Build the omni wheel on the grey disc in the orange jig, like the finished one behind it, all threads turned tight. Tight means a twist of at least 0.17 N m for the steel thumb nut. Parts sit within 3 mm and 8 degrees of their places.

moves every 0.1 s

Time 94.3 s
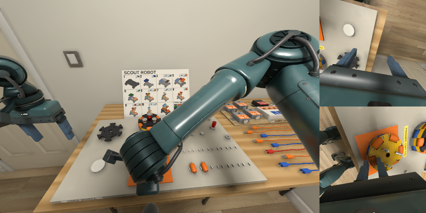C533 R493592297499593537493463593024e555510306 L413572312499600500400499493090e369534254 E496532

R506476492499504501500
R517480495497514503500
R535496503494530505500
R547507509492541506500e547505497
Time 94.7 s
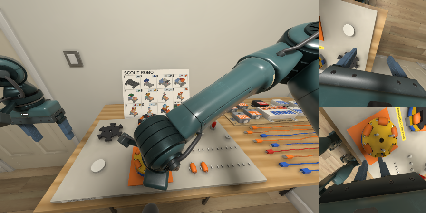C533 R504586296504595530525470592031e564508305 L413572312499600500400499493090e369534254 E496532

R551510510491545507500e553509493
R550510510491545507500e557513489
R549510510491545507500e559517484
R547510510491544507500e558518478
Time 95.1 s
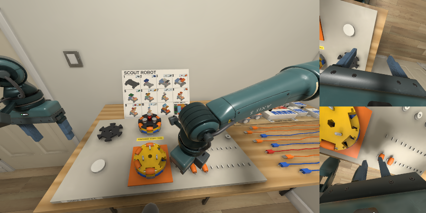C533 R525591300507599513581487557031e589513299 L413572312499600500400499493090e369534254 E496532

R545509509492541507500
R538507508493535505500
R528505506495526504500
R518503505497517502500
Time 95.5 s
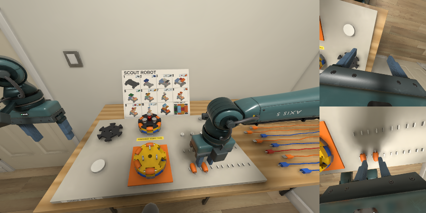C533 R540594303502600501599498514031e609521288 L413572312499600500400499493090e369534254 E496532

R510502503498510501500
R505501501499505500500
hold
hold
hold
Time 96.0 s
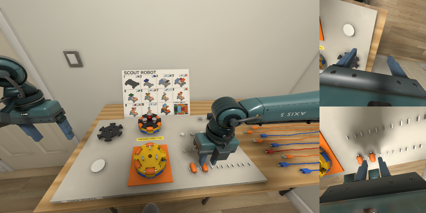C533 R542594303501600500600499507031e612523286 L413572312499600500400499493090e369534254 E496532

R500500501
hold
hold
hold
R500505500
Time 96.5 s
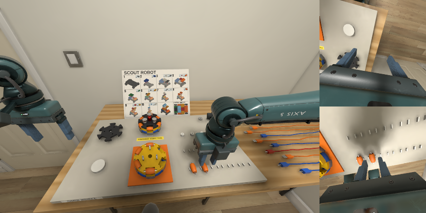C533 R542594303501600500600499507031e612523286 L413572312499600500400499493090e369534254 E496532

R500510500
R499514500500499500500
R499515500
R499512501
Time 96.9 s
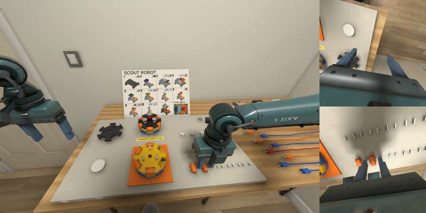C533 R542600303501600500600499508031e611525288 L413572312499600500400499493090e369534254 E496532

R500507500e498500502
R500503500
R500501500500500501478
R500500500
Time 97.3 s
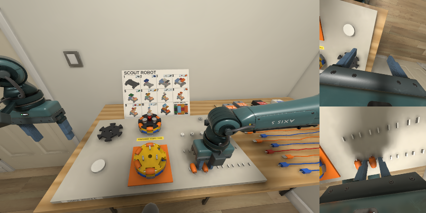C533 R542602303501600500600499508029e611525288 L413572312499600500400499493090e369534254 E496532

R500500500500500500500
hold
R500500500
R500495500
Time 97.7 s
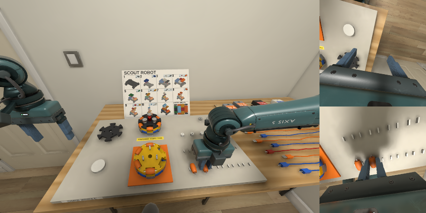C533 R541602303501600500600499508018e611525288 L413572312499600500400499493090e369534254 E496532

R500488500
R496478502500498501500
R488471505499495503500
R472474511497489507500
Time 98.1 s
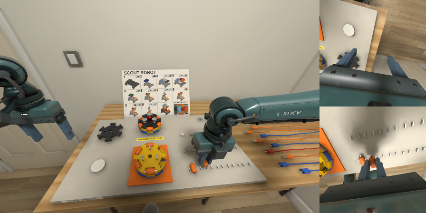C533 R539593305499600499599501512018e611522287 L413572312499600500400499493090e369534254 E496532

R457482517496483511500e479495519
R448491521495480514500e473501525
R447495521495480515500e469508527
R452497519495481514500
